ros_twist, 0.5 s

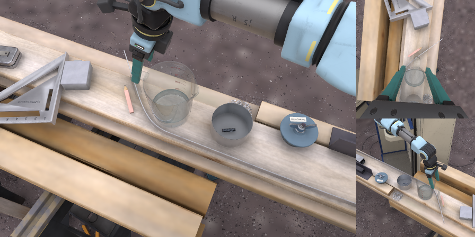R 815 21 1080, 16 18 -97, 72 -70 -1, 54. Camera 425 83 1599, 42 -15 -90, -37 -93 -2

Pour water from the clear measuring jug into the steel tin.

twist: {linear: {x: 0.030, y: 0.034, z: -0.007}, angular: {x: 0.01, y: -0.01, z: -0.01}}
gripper: {position: 0.054}
